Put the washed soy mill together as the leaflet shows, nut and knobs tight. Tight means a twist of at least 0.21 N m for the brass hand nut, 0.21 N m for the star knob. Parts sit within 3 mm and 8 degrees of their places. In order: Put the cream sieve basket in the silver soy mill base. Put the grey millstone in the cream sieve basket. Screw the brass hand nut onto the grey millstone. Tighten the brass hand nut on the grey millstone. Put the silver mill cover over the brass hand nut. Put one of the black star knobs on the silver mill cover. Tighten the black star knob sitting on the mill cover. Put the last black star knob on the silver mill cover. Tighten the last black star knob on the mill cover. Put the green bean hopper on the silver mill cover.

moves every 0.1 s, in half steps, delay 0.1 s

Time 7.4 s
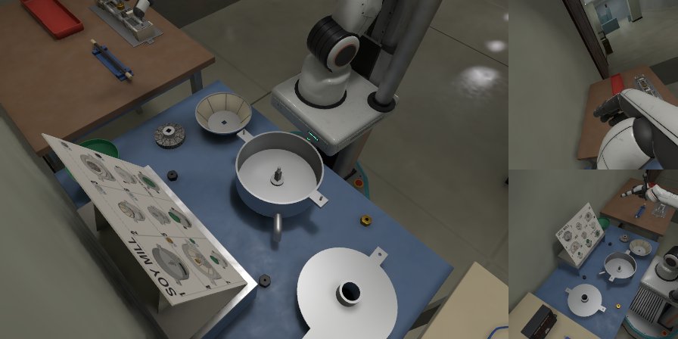C556 R441595416432551447445513582136t521485675i530648677m506649678r482650673l460647646e597566471

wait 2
Ri501500500m501500500r500485502l500497502
Ri503500500m502500500r501441491l502469509
Rm503500500r502416458l509424494
Ri503501500r503429424l511413454
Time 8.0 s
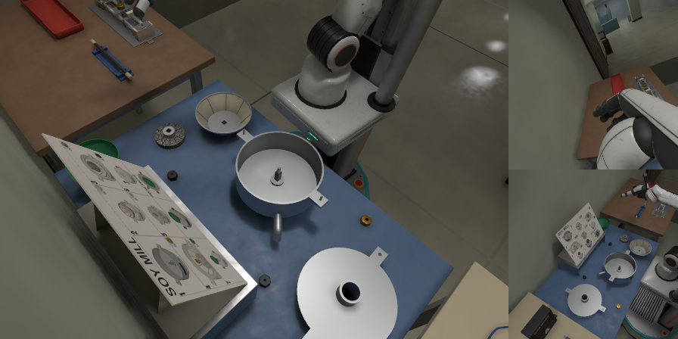C556 R441595416432551446445513582136t521485675i532648677m507649678r483609671l461627654e597566472

Rr501467433l506445432
Rr501494465l502484452
Rr501500492l499503479
Rr501500498l501502495
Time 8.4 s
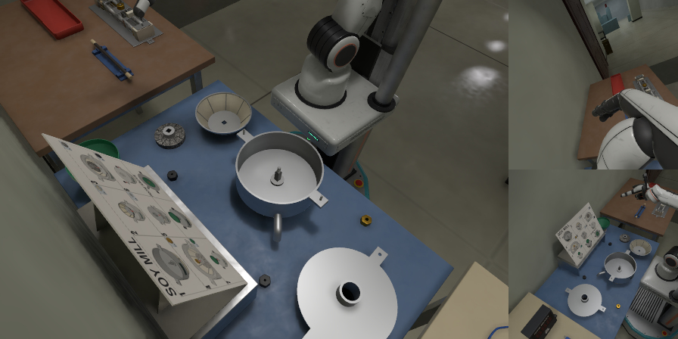C556 R441595416432551447445513582136t521484675i534648677m509649678r485557596l469554591e597566472

Rl501501496 B498502500
Ri500501500l501500498 B492507500
Rl500500498 B483514500
B475521500
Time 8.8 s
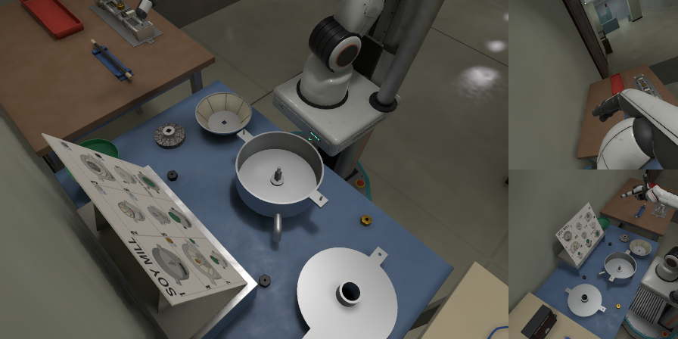C556 R444596416433551446445513582136t521484675i534648677m509649678r486557594l470556586e599566471

B467528500
B461533500
Rl501500500 B456537500
B452540500
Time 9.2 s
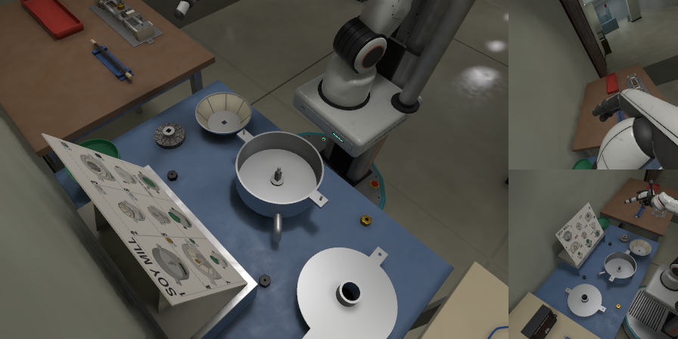C556 R464595415433551446445513582136t521484675i534649677m509649678r486557594l469556585e616566471

B451542500
B449544500
B450543500
B451541499
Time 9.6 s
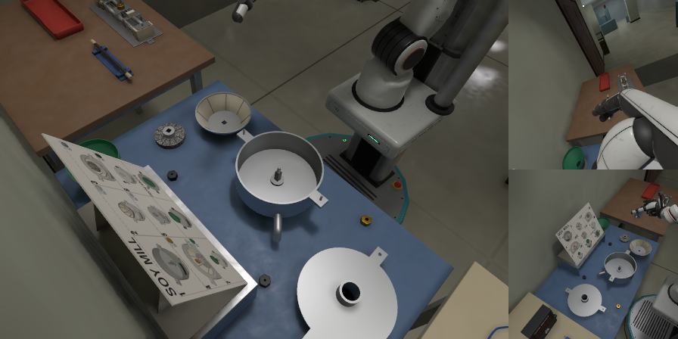C556 R492595414432551446445513582136t521484675i534649677m509649678r486557594l470556585e644566470

B455538499
B459534500
B465529500
B473523500
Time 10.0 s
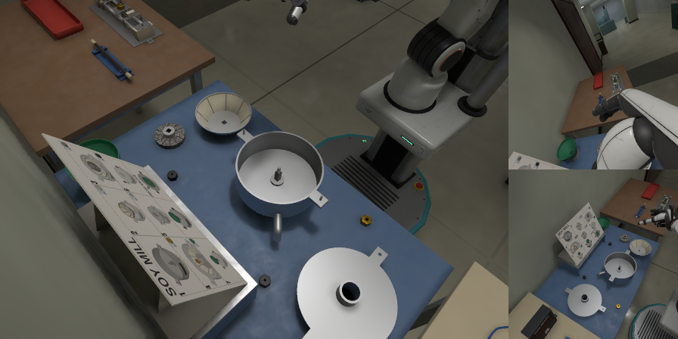C556 R520595414432550447445513582136t521484675i534649677m509649678r486557594l470556585e675566469

B480517500
B489510500
hold
hold
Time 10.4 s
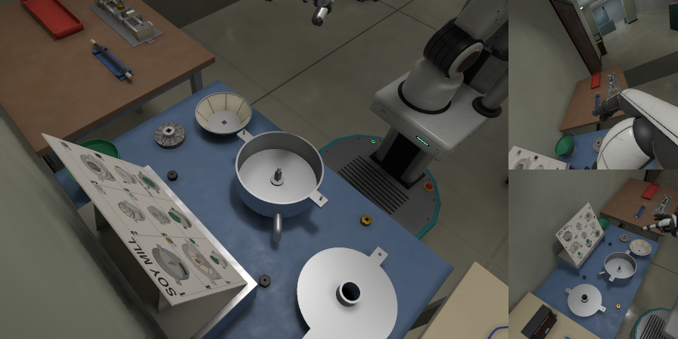C556 R527595414432550447445513582136t521484675i534649677m509649678r486557594l470556585e682566469

hold
hold
hold
R496508506504494496500t500504501i500493501m500496500
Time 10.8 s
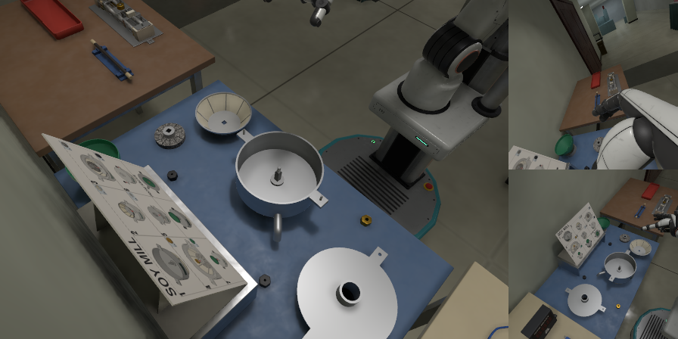C556 R526595414432551447445513582136t521484675i534649677m509649678r486557594l470556585e682566469

R489516513507490492500t500510501i500487501m500490500
R483522519509486489500t500511501i500486501m500488500
R480524523513482487500t500512500i500489500m500488500
R480526525515480487500t500512500i500489500m500488500
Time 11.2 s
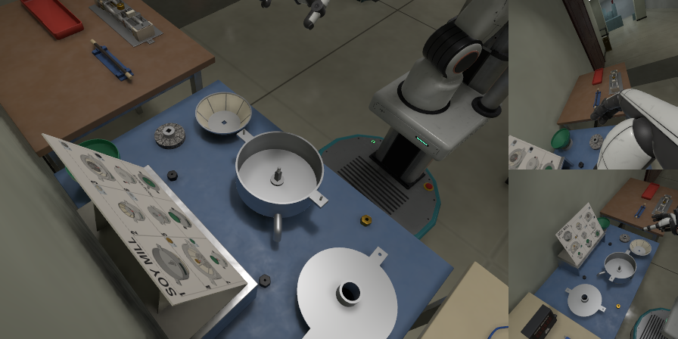C556 R524600416441558444438512578120t522495677i534634678m509638678r486557594l470556585e682565465

R480526523515480489500t500513500i500489500m500488500
R478530525515478489500t500513500i500489500m500488500
R478530525517478489500t500512500i500489500m500488500
R478532527519478489500t500511500i500489500m500488500
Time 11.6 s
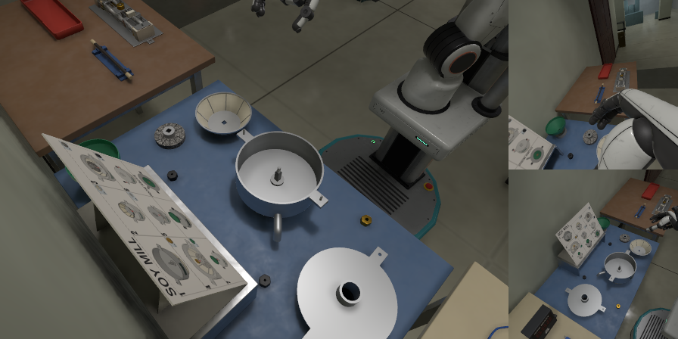C556 R520606421456569443427510568090t522511677i534621678m509623678r486557594l470556585e677563458

R476534527521476489500t500510500i500488500m500488500
R476536527523474489500t500510500i500488500m500488500
R476538527523474489500t500509500i500487500m500488500
R476538527523476491500t500509500i500487500m500488500
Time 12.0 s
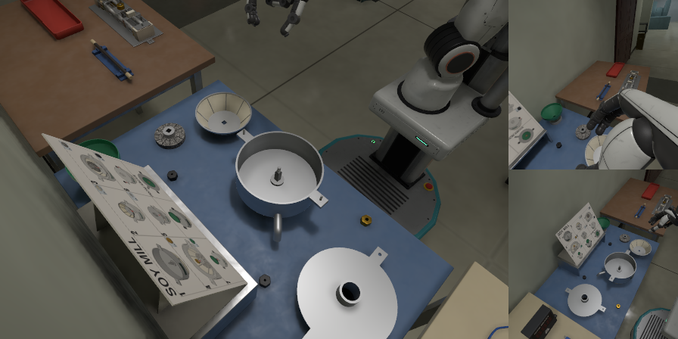C556 R516615427473581448416507554062t522523677i534605678m509608678r486557594l470556585e668560454

R476538525522476493500t500509500i500488500m500488500
R476538525524474494500t500510500i500494500m500489500
R476536525524474496500t500510500i500496500m500495500
R478538525524476498500t500501499i500497499
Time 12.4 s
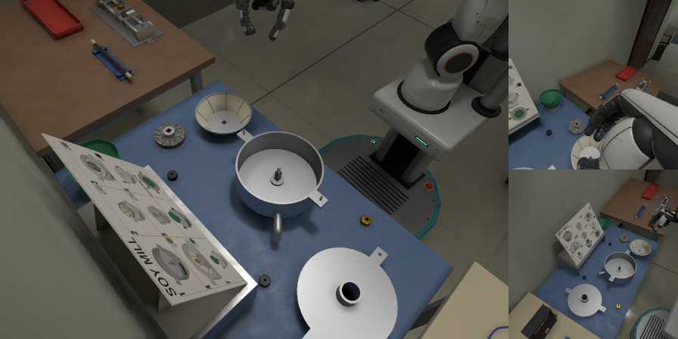C556 R511624433487590459407504538037t522535677i534593678m509593678r486557594l470556585e656558452

R480540523524476500500t500508498i499493498m500495498r500501497l500500498
R480540523524474502500t500503500i500499500m500499500r500500499l500499500
R480540525522474501500t500502501i500502501
R482542527522472505500t500501501r500500501l500500501
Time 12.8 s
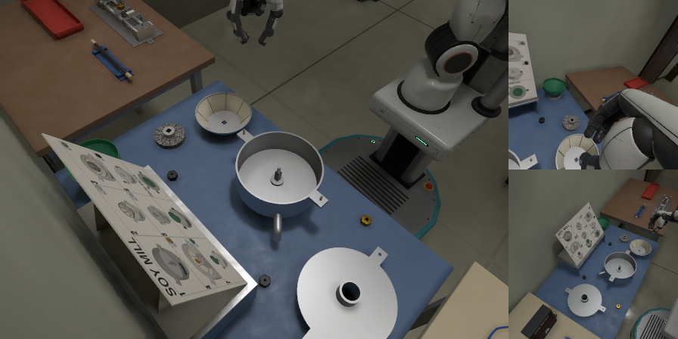C556 R506634439495597477401499516028t522541676i534590678m509591678r486557593l470555584e645558452

R486544525519472509500t500505499i500498499m500497499r500501499l501501499
R490544525515472511500t500501500i500500499m501500500r500501500l501501500
R494544526511472511500i500501500
R496540524507476512500i500502501m500502501r500500501
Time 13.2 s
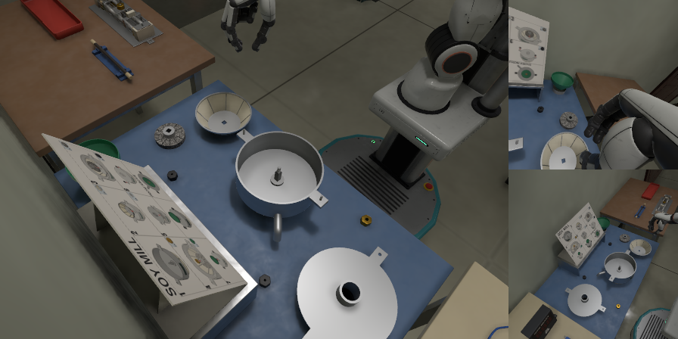C556 R503643444493599487400492496025t522543676i534590677m509590678r486557593l470556584e641558453

R497536522505478512500
R499532520503480512500
R501530518501482510500
R501530518499482510500
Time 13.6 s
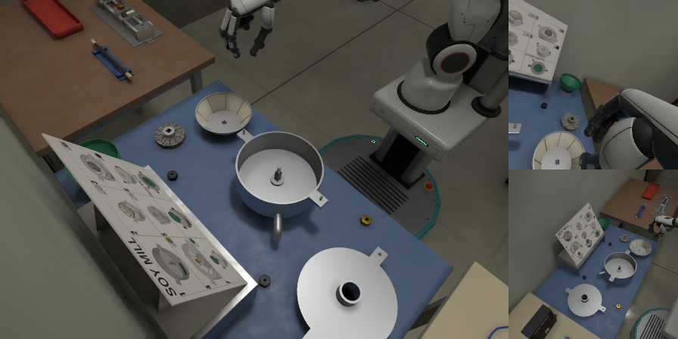C556 R502651449487598489403485479028t521542677i534591678m509591678r486557594l470556585e638559454

R501530518497482512500
R501532520497480512500
R501534522497478512500
R501538522497476512500
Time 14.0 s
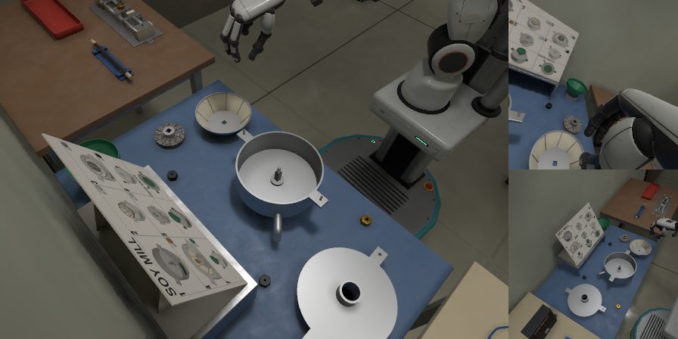C556 R501658453481597485409477465028t521542677i534591678m509591678r486557594l470556585e633560456

R500542526497474514500
R500546528495472516500
R498548532493470516500
R498552532493468514500
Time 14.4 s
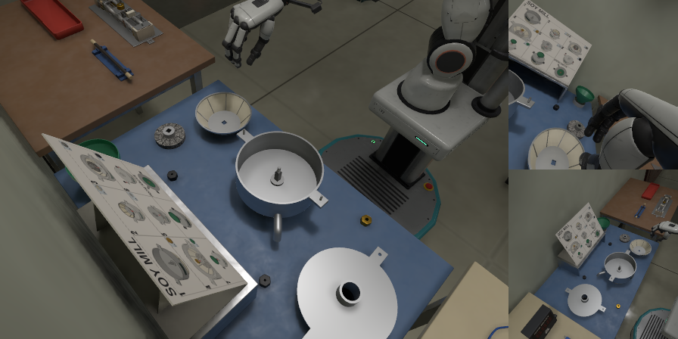C556 R501667458474594478421466449028t521542677i534591678m509591678r486557594l470556585e624562462

R500554532491468513500
R500554532489468513500
R498552532489468513500
R498548528489470511500
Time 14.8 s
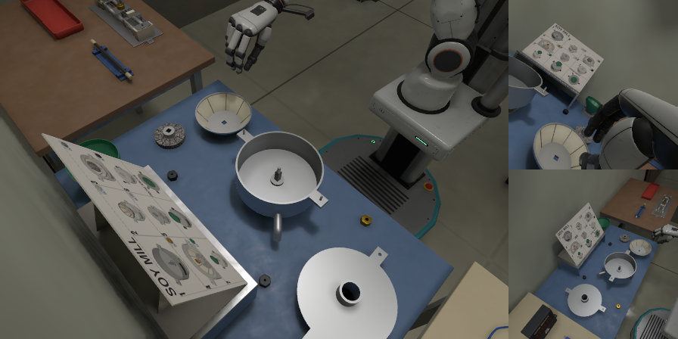C556 R500678465470589465440455434028t521541677i534591678m509591678r486557594l470556585e609571473

R499540522491474507500
R499528516494482506500
R501516508496490504500
R502506504
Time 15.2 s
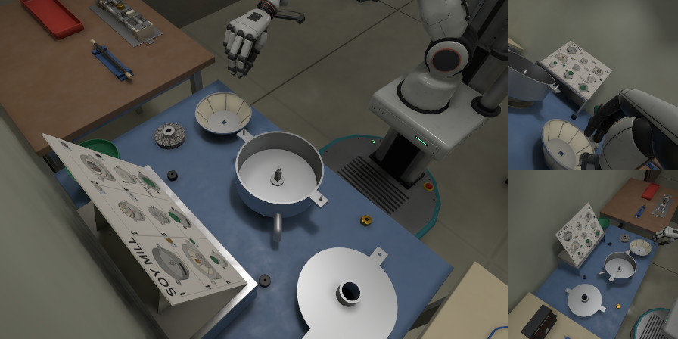C556 R499685469472585455454447428028t521541677i534591678m509591678r486557594l470556585e597582483

hold
hold
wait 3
R504498498
hold
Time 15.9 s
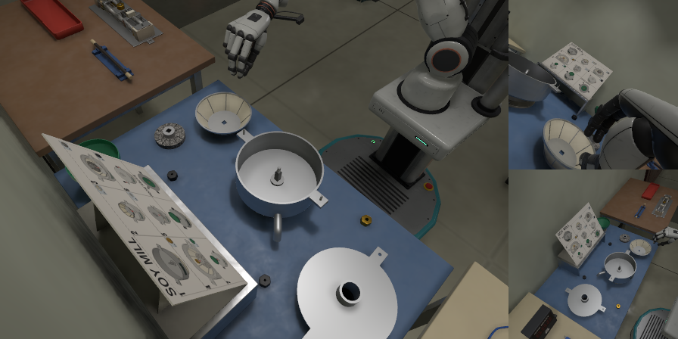C556 R499686469472585455455447428028t521541677i534591678m509591678r486557594l470556585e596583484

hold
hold
R502502498
R502516498e498518500
R502532498e498536500
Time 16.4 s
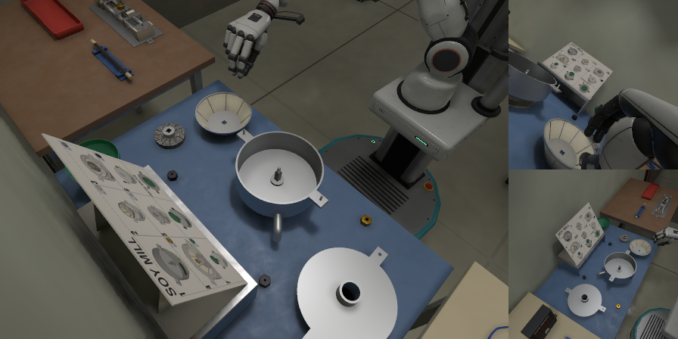C556 R499686469472585455455447428028t521541677i534591678m509591678r486557594l470556585e596583484

R502542498e498544500
R500538498e498542500
R500530498e502536498
R502514498
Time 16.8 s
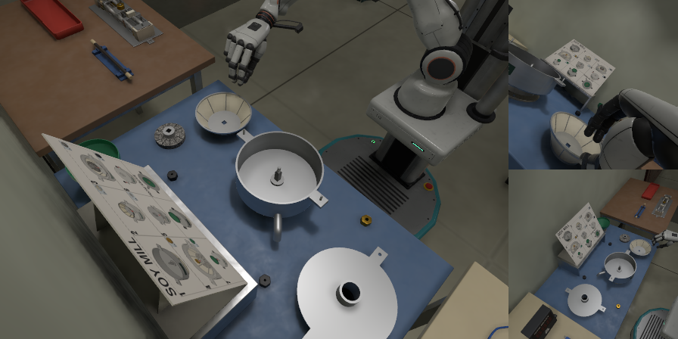C556 R499694469472585455455447428028t521541677i534591678m509591678r486557594l470556585e596592484

hold
hold
hold
hold
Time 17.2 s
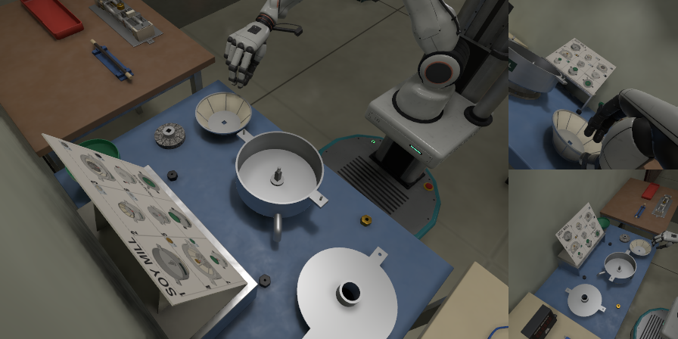C556 R499696469472585455455447428028t521541677i534591678m509591678r486557594l470556585e596594484

R501512490500498500500
R499526482500496502500
R495534478
R491534477
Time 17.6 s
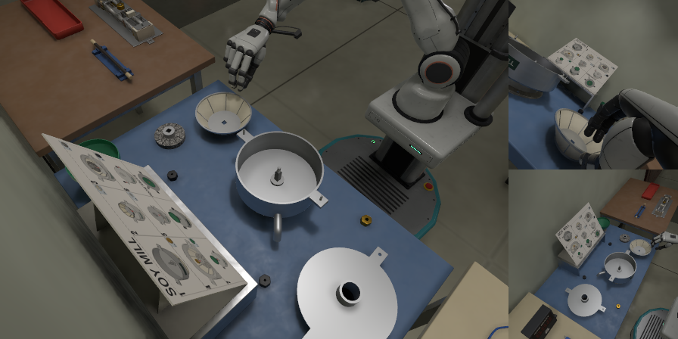C556 R499699467472585454456447428028t521541677i534591678m509591678r486557594l470556585e595595484

R489534477
R491534481
R493526486
R497518488
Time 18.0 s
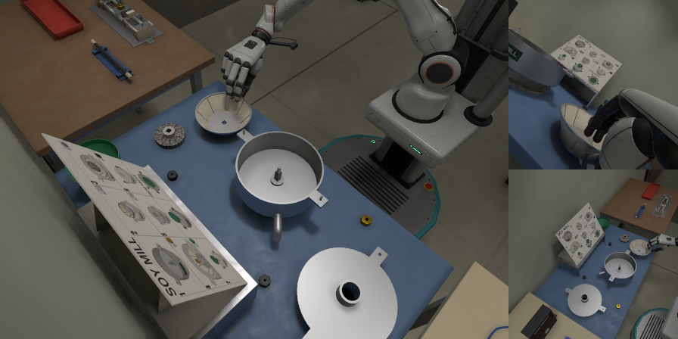C556 R496707463472584454457446428028t521541677i534591678m509591678r486557594l470556585e590599484

R498506494
hold
hold
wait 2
Rt500503500i500496500m500496500
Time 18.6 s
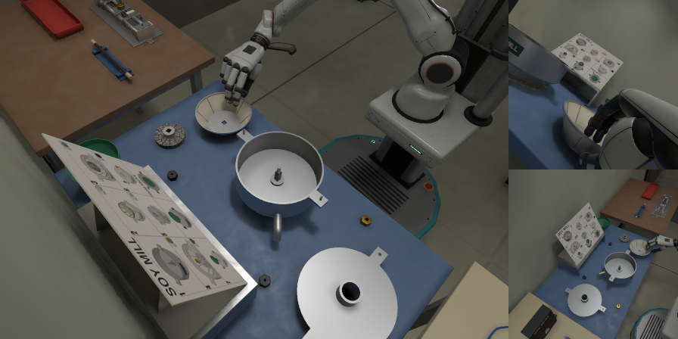C556 R496710461472584454457446428028t521541677i534591678m509591678r486557594l470556585e589601484

Rt500505500i500494500m500494500
Ri500494500
Rt500504500i500494500m500494500
Rt500504500i500494500m500494500
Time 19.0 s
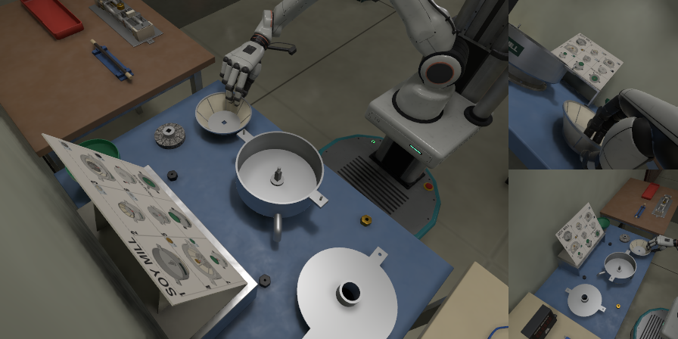C556 R496710461472584454457446428018t522546677i534585678m509586678r486557594l470556585e589601484

Rt500504500i500494500m500494500
Rt500504500i500494499m500494499
Rt500504500i500494499m500494499
Rt500504500i500498500m500494500
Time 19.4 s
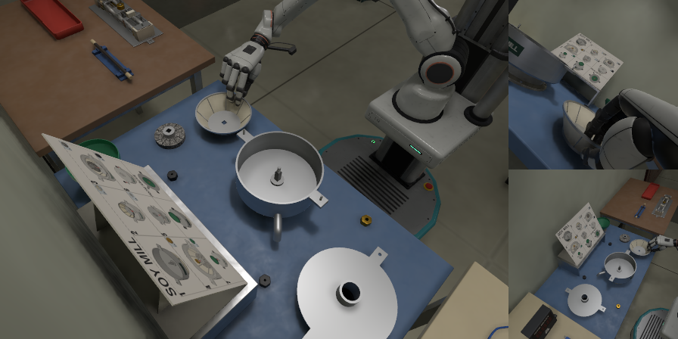C556 R496710461472584454457446428006t522551677i534578678m509579678r486557594l470556585e589601484

Rt499504500m500501500
Rt499505500i500501500m500502500
Rt500503499i499497499m500496498
Rt501511496i498492497m500491497r500500497l500500497
Rt502515494i498490496m499489496r500500496
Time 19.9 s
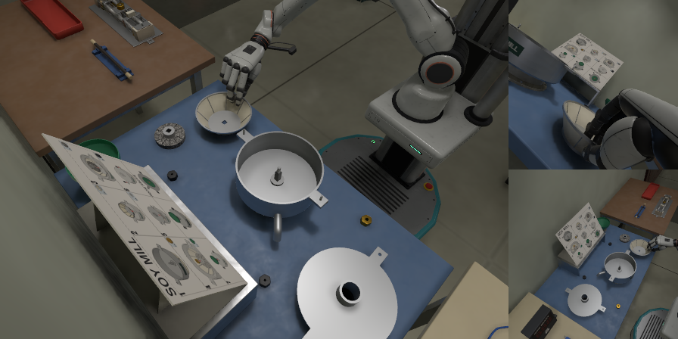C556 R496710461472584454457446428001t521555677i534577678m509578678r486557594l470556585e589601484

Rr500500496l501500496
R502496498t502516495r500500496l501501496
R502480498i498493498r500500496
R502462500r500501496l501501497
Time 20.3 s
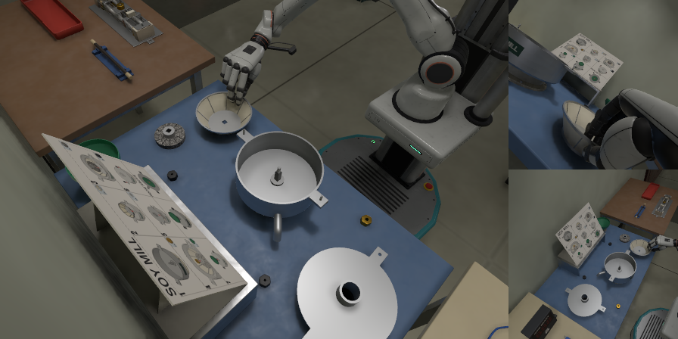C556 R496710461472584454457446428000t521555676i534575677m509575678r486557589l470556580e589601484

R502444500t502517494i498492497r500501496l500501497
R502432500t502518494i498491497m500491496r500501496l500501497
R502422498t503520493i498490496m499490495r499501496l500501497
R502420498t503522492i497488495m499488494r499501496l500501497
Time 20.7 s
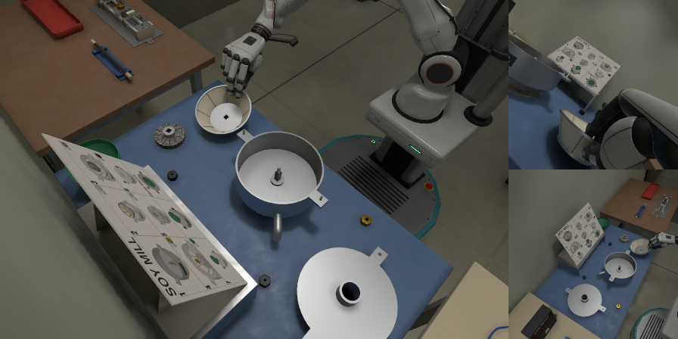C556 R496699461472584455456447428000t521555676i534576678m509575678r486558584l470558576e593595482

R500414500l500501497
R500410500498500502500t503521492m499487493r500502498
R504418500
R504428498496498502500
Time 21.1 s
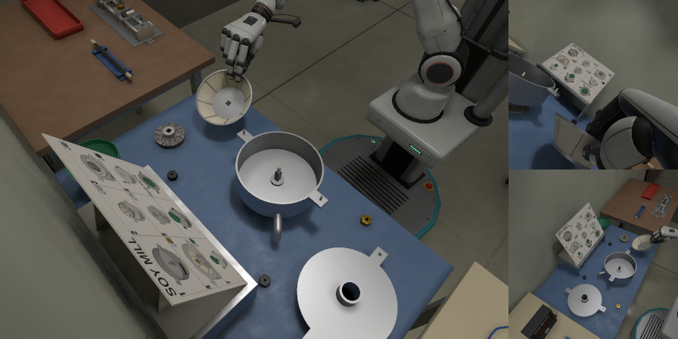C556 R496682461472585455456447427000t521556676i533576678m509576679r486559580l469559573e601588478

R504448496r499502499
R504468496
R502482496
R502492498498500502500
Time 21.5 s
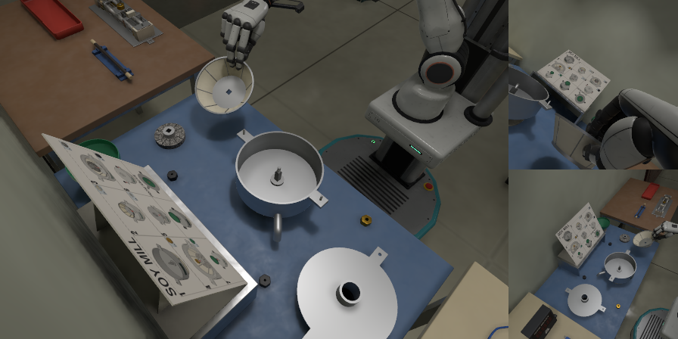C556 R497670461472584454457446428000t521556676i533576678m509576679r486561579l469559572e605584476

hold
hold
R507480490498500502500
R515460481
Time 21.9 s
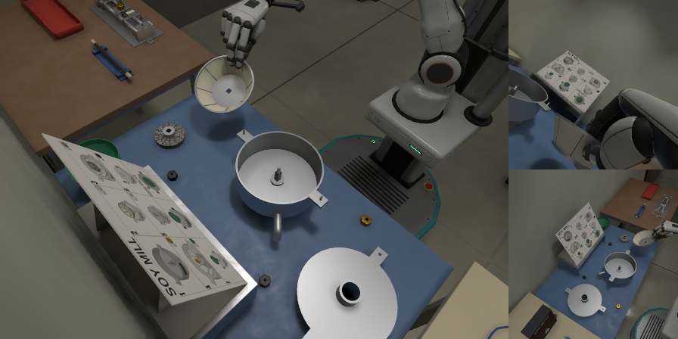C556 R497670461471584453457445428000t521556676i533576678m509576679r485561579l469559572e605584476

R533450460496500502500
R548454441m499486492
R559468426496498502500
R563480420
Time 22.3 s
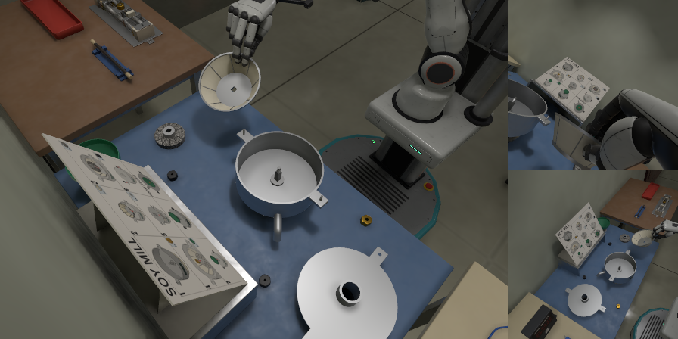C556 R503661453470583452457444429000t521556676i533576678m509576679r485561579l469559572e613578470

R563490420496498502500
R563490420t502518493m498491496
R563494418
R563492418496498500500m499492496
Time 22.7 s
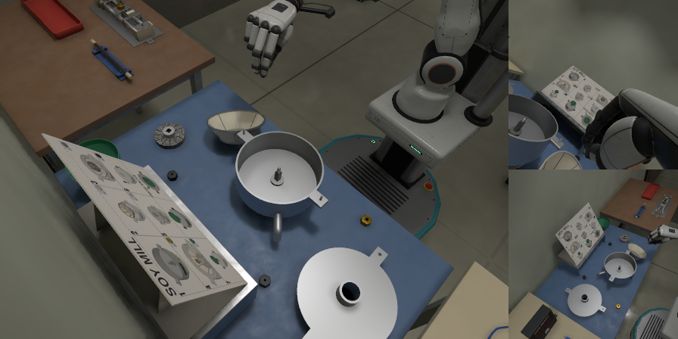C556 R518657433469581450459441430000t522560675i533573677m508571676r485561579l469559572e631571459

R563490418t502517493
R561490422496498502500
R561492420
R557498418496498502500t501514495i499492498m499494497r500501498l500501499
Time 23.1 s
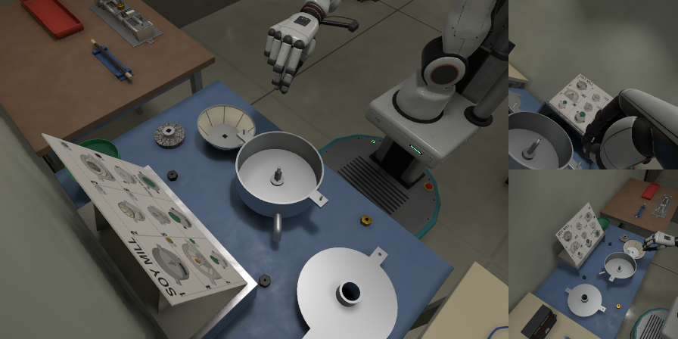C556 R530656418469580449459440431000t522560675i533573677m509570676r485561579l469559572e643569454

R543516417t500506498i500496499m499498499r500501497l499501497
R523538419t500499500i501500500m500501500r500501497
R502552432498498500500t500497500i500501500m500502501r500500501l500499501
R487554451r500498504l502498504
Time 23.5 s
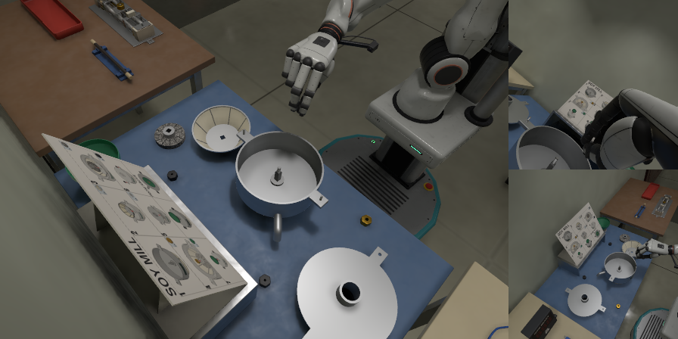C556 R540661398469579448460439431000t522559675i534573677m508571677r486562577l467560570e649569452

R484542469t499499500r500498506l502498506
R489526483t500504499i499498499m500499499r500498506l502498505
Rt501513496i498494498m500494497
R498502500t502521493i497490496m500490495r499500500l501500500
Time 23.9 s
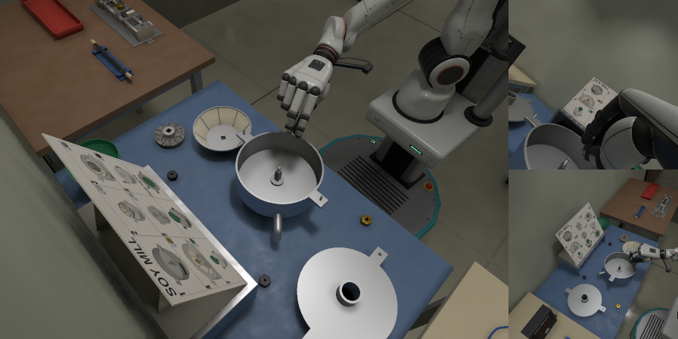C556 R537669392469579447461439432000t522557675i533573677m508572677r486560583l469558575e642569452

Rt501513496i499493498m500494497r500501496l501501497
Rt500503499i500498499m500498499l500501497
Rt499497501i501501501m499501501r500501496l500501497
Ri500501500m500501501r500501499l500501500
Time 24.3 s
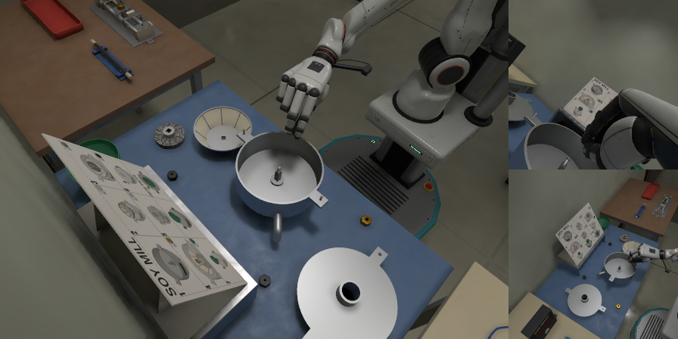C556 R537669392469579447461438432000t522560675i534573678m509571677r486560581l469558574e641569452

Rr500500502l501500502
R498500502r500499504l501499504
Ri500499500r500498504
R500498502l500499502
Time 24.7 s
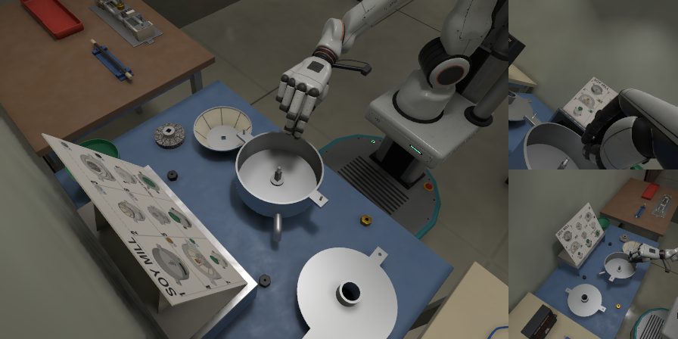C556 R537669392469579447461438432000t522558676i534574678m509572678r486560583l469558576e641569452

Rl500499501
Rr500500501
R495502510500502500500t499499500i500501500m500501500r500500502l501500501
R486506527500504500500t499493500i501507500m500508500r500500503l501500502
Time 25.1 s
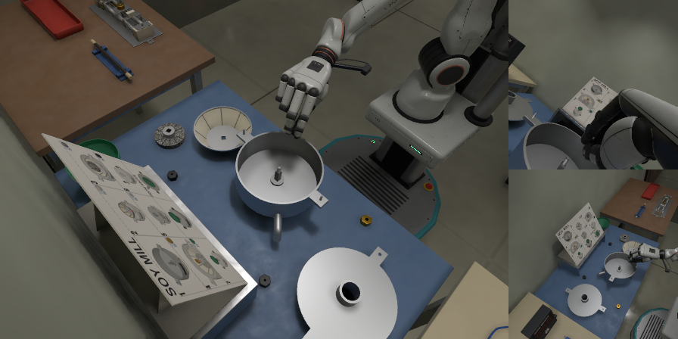C556 R536669393468579447460438432000t522557676i534574678m509572678r486559586l469557577e641569452

R475508550502508498500t499487501i500514501m500509499r500497505l501498504
R461512572504510496500t500486501i499514501m500517500r500497505l501497505
R454516585504512496500i499511500r500498504l501498504
R450518591504514498500r500500503
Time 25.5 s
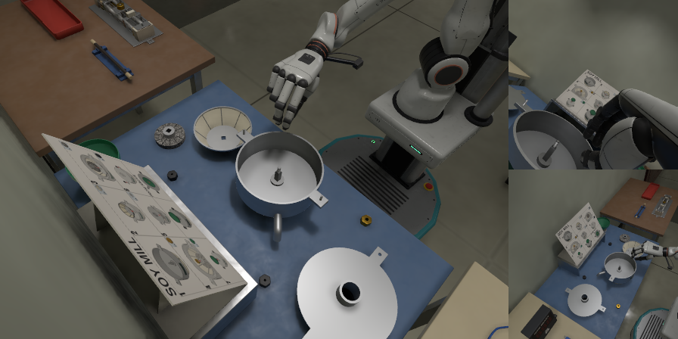C556 R530671404467580450456440433020t521545677i533587679m509586677r486556591l470554582e637570453

R450516589506514498500r500501502l500501502
R450516589506514496500r500501502
R450518591506514496500l500501501
R452518589506516498500
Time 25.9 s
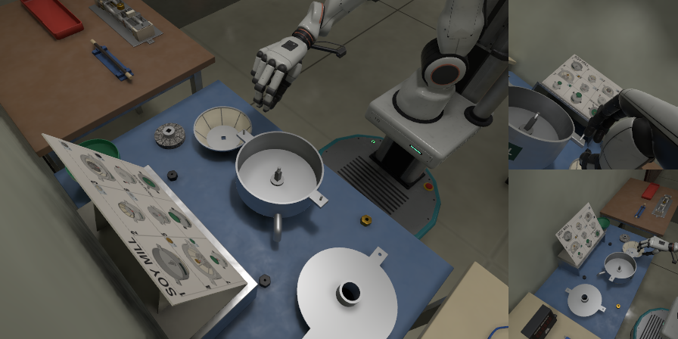C556 R517676427464582456447443437027t521542677i533591678m509591678r486557594l470555584e626572459

R455514583506514498500
R459512576504512498500
R468510560504510498500
R479506539504508498500
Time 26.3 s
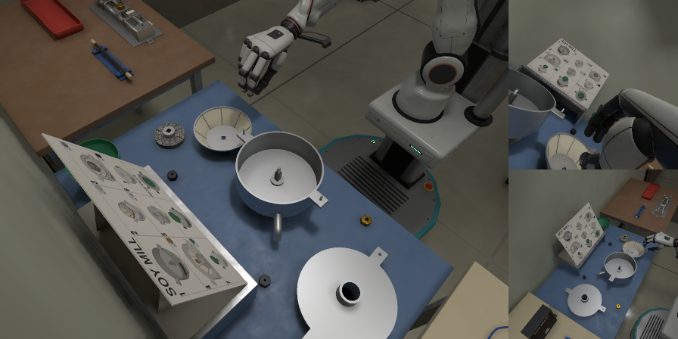C556 R508679442462584461441445440027t521542677i533591678m509591678r486557594l470555584e621574463

R489502519
hold
hold
hold
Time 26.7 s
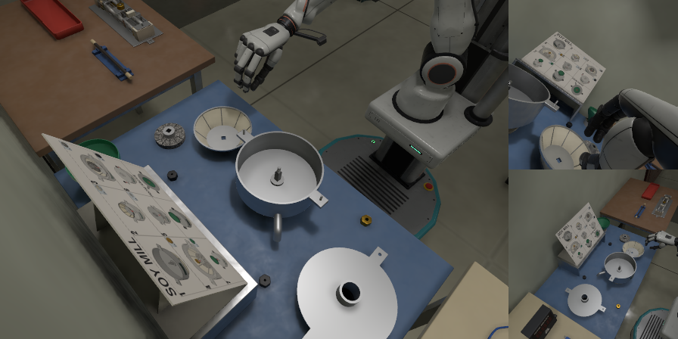C556 R506680446462584463439446441027t521542677i533591678m509591678r486557594l470555584e619575465

hold
hold
R502498498
hold
hold
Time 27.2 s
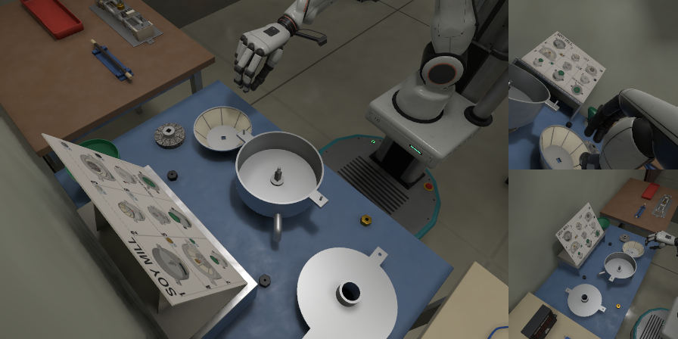C556 R506680446461584463439446441027t521542677i533591678m509591678r486557594l470555584e619575465

hold
R502502500
R502516500e502516498
R502532500e502534498
R502546498e500544500
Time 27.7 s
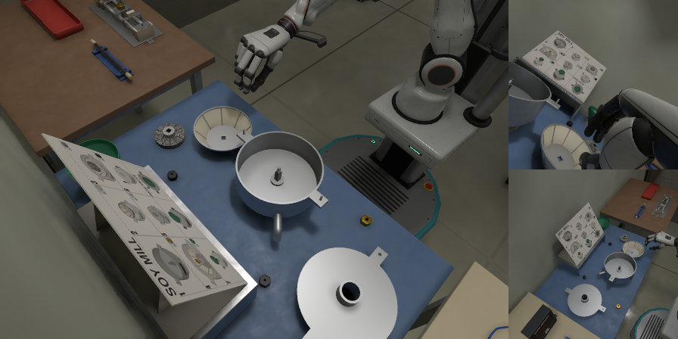C556 R506683446461585463439447441027t521542677i533591678m509591678r486557594l470555584e619576465

R500550500e496544502
R500548500e496544502
R500542500e500542500
R502534498e506540498
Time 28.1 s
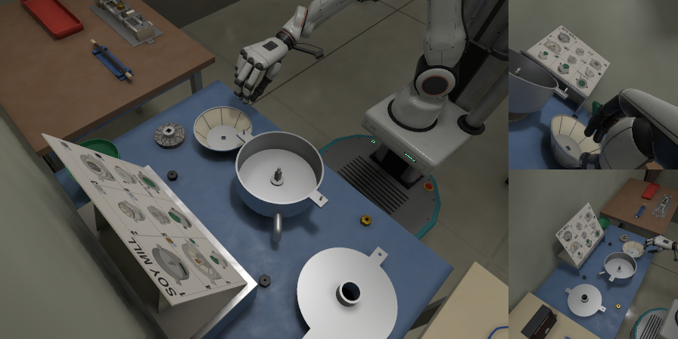C556 R506693446461584463439446441027t521542677i533591678m509591678r486557594l470555584e618586465

R502522498e510534495
hold
hold
hold
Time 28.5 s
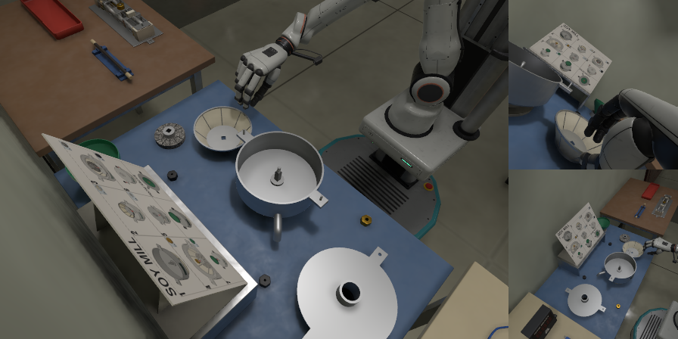C556 R506697446461584463440446441027t521542677i533591678m509591678r486557594l470555584e619593464

hold
hold
R494518494500502500500
R487536485
R481548481
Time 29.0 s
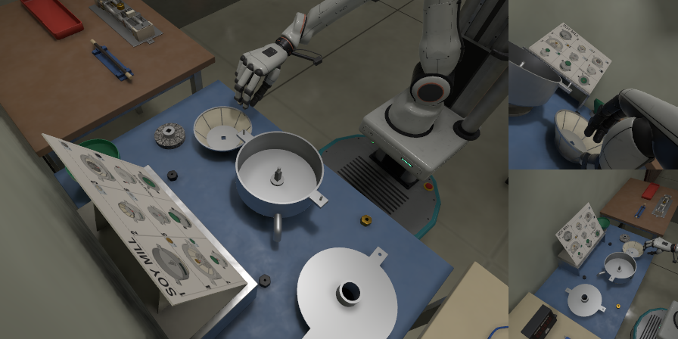C556 R505698445461584463439446442027t521542677i533591678m509591678r486557594l470555584e618593465

R479544481
R483538483500502502500
R489526487
R496512494
